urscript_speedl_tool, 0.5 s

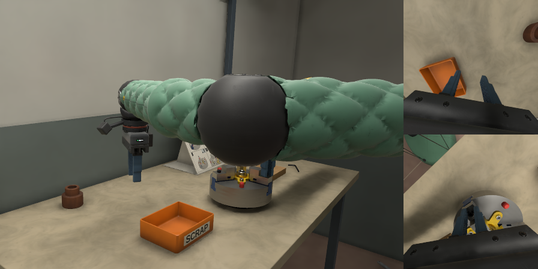R 223 328 1014, 0 100 1, -86 0 -52, 16. L -168 300 861, -1 100 0, -41 0 91, 46. Base. Camera 451, 1 21 98, 100 -5 0

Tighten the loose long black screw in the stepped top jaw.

speedl(in_tool([-0.005, -0.010, 0.000, 0.00, 0.00, -2.02]), a=5) # right
rq_move(219) # right
speedl(in_tool([-0.001, 0.000, -0.001, 0.00, 0.00, 0.00]), a=5) # left
rq_move(149) # left
set_base([0.000, 0.000, 0.000])
